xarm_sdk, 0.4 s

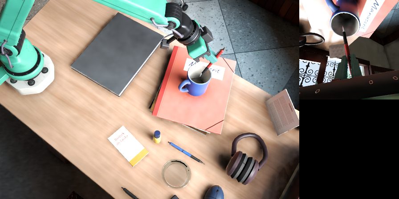R 540 331 924, 53 33 -78, -68 72 -16, 10. Camera 696 -205 1724, -25 35 -90, 80 60 1
arm.set_servo_cartesian([539.7, 331.3, 923.7, -168.2, 37.3, -129.4])
arm.set_gripper_position(78)

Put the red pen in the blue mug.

arm.set_servo_cartesian([534.0, 316.9, 860.2, -168.2, 37.3, -130.0])
arm.set_gripper_position(3)
